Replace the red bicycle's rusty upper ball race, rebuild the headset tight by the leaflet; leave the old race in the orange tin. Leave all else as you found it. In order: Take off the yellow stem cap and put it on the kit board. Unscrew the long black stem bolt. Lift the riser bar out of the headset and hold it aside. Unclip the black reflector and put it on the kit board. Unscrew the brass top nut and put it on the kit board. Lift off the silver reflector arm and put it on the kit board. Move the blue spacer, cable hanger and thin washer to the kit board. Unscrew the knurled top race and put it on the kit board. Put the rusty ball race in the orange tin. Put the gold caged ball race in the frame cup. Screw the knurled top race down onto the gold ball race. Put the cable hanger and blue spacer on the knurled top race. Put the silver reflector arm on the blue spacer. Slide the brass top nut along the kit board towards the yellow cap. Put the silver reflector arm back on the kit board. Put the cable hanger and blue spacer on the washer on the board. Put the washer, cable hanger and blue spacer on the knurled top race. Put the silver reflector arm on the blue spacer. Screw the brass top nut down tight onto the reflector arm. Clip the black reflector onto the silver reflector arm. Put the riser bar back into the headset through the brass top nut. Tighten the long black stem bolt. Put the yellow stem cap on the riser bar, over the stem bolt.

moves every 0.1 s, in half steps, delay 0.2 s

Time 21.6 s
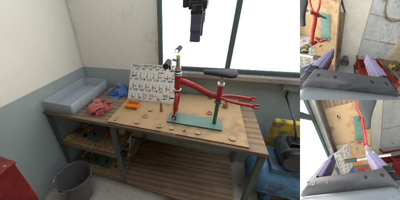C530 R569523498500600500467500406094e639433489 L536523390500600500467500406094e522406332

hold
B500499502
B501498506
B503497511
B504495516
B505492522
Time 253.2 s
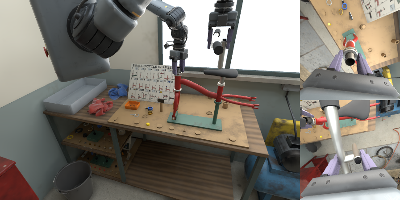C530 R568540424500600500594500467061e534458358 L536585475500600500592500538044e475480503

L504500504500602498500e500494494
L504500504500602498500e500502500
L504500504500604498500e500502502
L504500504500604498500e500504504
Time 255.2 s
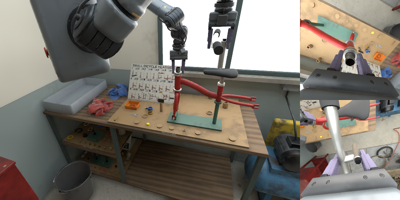C530 R568540424500600500594500467061e533458358 L536585476500600500401500516044e474478501

hold
L500500500500492500500
L500500500500456500500
L502500500500416500500
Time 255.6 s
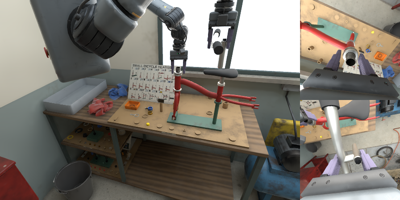C530 R568540424500600500594500467061e533458358 L536585476500600500401500515054e474478502

L502500500500398500500
L500500498500394500500
L500500500500394500500
L500500500500394500500
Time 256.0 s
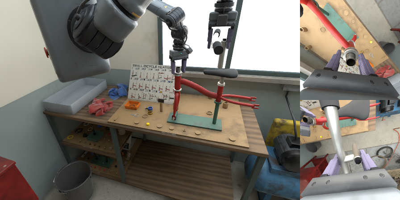C530 R568540424500600500594500467061e533458358 L536585476500600500411500454054e475484506

L502500500500394500500
L502500500500396500500
L500500500500394500500
L500500500500394502500e502506500
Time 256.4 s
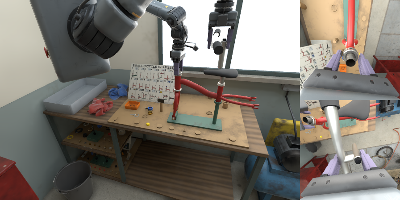C530 R568540424500600500594500467061e533458358 L536585476500600500472500404054e475491510

L502500500500394502500e502494494
L502500500502394500500e502498496
L500500500502394500500e500498498
L500500498500396500500e500500500
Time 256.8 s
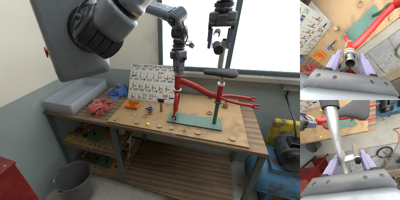C530 R568540424500600500594499467061e534458358 L536585476500600500550500413054e475492510

L500500500500396500500e500500500
L500500500500394500500e500504502
L500500500500394500500e500500500
L500500500500394500500e500500500
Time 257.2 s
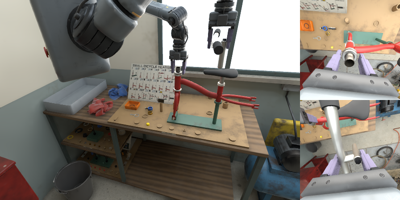C530 R568540424500600500594500467061e534458358 L536585476500600500597500475054e475492510

L502498500500394500500e500500500
L500500500500394500500e500500500
L500500500500394500500e500500500
L500500500500394500500e500496498
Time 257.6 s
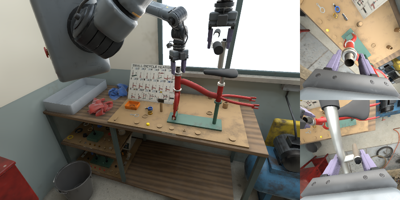C530 R568540424500600500594500467061e534458358 L536585476500600500585500553054e475492510

L502498500500394500500e500500500
L502498500500394500500e500500500
L500500500500394500500e500504502
L500500500500402500500
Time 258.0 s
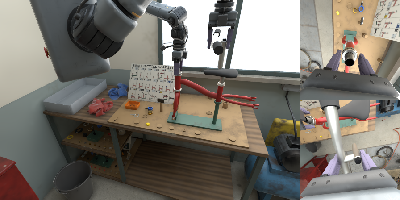C530 R568540424500600500594500467061e534458358 L536585476500600500521500598054e475492510

L500500500500438500500
hold
L502500500
L502500500500500500460
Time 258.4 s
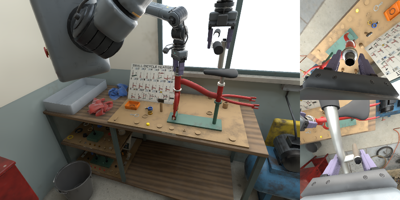C530 R568540424500600500594500467061e534458358 L536585476500600500464500593054e475494511

L500500500500500500460
L500500500500500500460
hold
hold
L500500502500500500460
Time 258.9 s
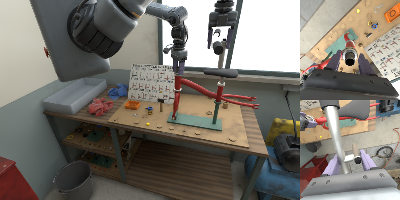C530 R568540424500600500594500467061e534458358 L536585476500600500464500593050e475494511

L500500500500500500490
L500500500500500500490
L500500500500500500490
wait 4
L500500500500516500500
L500500502500536500500e500484494
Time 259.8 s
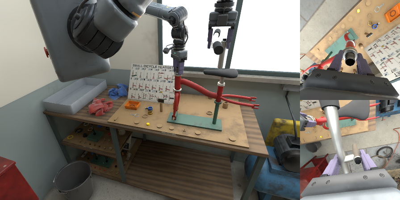C530 R568540424500600500594500467061e534458358 L536585475500600500464500593044e475494511

L500500502500566500500
L500500502500594500500
L500500502500606500500e499472488
L500500502500606500500
